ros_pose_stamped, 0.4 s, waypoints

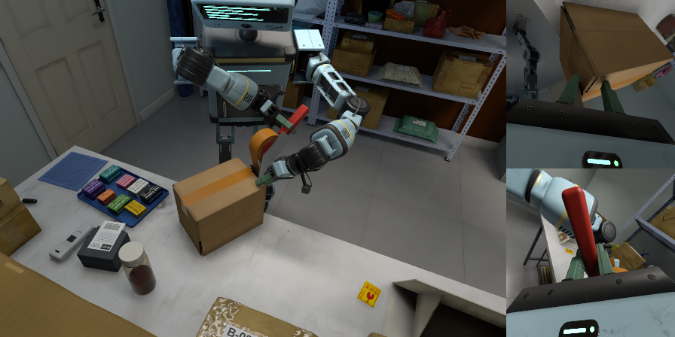R 433 126 1090, 88 47 0, 30 -55 78, 22. L 554 23 956, -20 -68 -70, 53 -68 51, 41. Base. Camera 1337 -99 1729, -74 8 -67, 9 100 2
right_pose: {position: {x: 0.4332, y: 0.1259, z: 1.0903}, orientation: {x: 0.545, y: 0.450, z: 0.693, w: 0.141}}
right_gripper: {position: 0.0221}
left_pose: {position: {x: 0.5538, y: 0.0229, z: 0.9560}, orientation: {x: 0.895, y: 0.221, z: -0.196, w: 0.334}}
left_gripper: {position: 0.0411}
base: {forward: 0.0000, left: 0.0000, turn_left: 0.000}

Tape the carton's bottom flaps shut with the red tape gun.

right_pose: {position: {x: 0.4378, y: 0.1216, z: 1.0620}, orientation: {x: 0.540, y: 0.457, z: 0.690, w: 0.154}}
right_gripper: {position: 0.0000}
left_pose: {position: {x: 0.5528, y: 0.0239, z: 0.9479}, orientation: {x: 0.897, y: 0.225, z: -0.201, w: 0.322}}
left_gripper: {position: 0.0399}
base: {forward: -0.0002, left: -0.0001, turn_left: 0.000}
